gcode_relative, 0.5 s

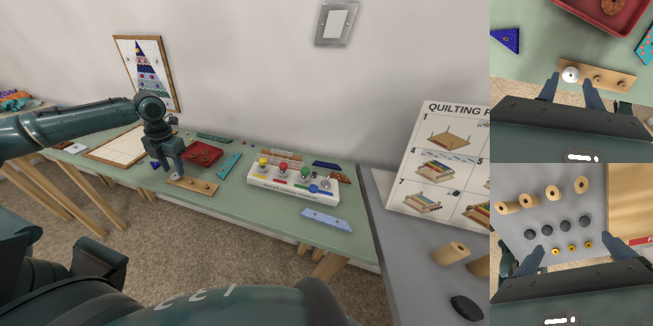R 314 -475 141, 0 0 -100, 0 -100 0, 110. L 398 387 51, 0 0 -100, 1 -100 0, 46. Base. Head 21 40. Camera 109 30 405, 72 27 -64, 35 -94 0

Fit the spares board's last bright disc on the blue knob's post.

T2 G91 G1 X-1.7 Y0.3 Z-20.7
